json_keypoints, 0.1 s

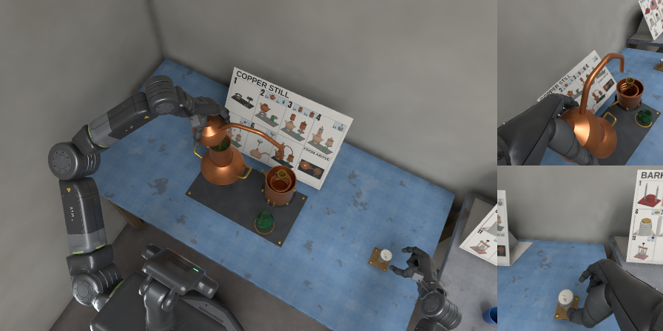R 594 -480 106, 12 56 -82, 98 -21 0, 34, tips 15 13 124, 15 81 125, 7 43 74, -10 40 66, -22 39 59. L 577 150 350, -15 -17 -97, -94 32 10, 84, tips 14 8 124, 21 -92 125, 5 -91 125, -13 -89 122, -28 -89 109. Base. Camera 146 -206 1294, 38 21 -90, 49 -87 0
{"right": {"points": [579.7, -547.2, 204.2, 567.7, -474.4, 105.8, 620.4, -485.7, 105.8], "thumb": [14.8, 13.1, 124.5], "index": [15.3, 81.0, 125.5], "middle": [6.7, 43.0, 73.7], "ring": [-10.1, 40.2, 65.8], "little": [-21.6, 39.0, 59.2]}, "left": {"points": [595.9, 169.6, 466.7, 528.3, 166.4, 354.8, 626.2, 133.0, 344.9], "thumb": [13.9, 7.5, 124.3], "index": [20.7, -91.8, 125.1], "middle": [4.6, -91.0, 125.4], "ring": [-12.7, -89.1, 121.6], "little": [-27.5, -89.0, 109.1]}, "base": [0.0, 0.0, 0.000]}

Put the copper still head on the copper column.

{"right": {"points": [579.9, -547.6, 204.4, 567.8, -474.7, 106.0, 620.6, -486.0, 106.0], "thumb": [14.8, 13.0, 124.5], "index": [15.3, 81.2, 125.5], "middle": [6.7, 43.2, 73.1], "ring": [-10.4, 40.2, 65.2], "little": [-21.3, 39.1, 59.2]}, "left": {"points": [612.9, 155.7, 462.9, 552.8, 159.6, 350.0, 631.5, 119.0, 341.7], "thumb": [13.8, -31.4, 126.2], "index": [19.4, -67.7, 124.2], "middle": [5.7, -77.4, 123.3], "ring": [-11.7, -84.2, 121.6], "little": [-27.4, -88.8, 109.2]}, "base": [0.0, -0.1, 0.000]}
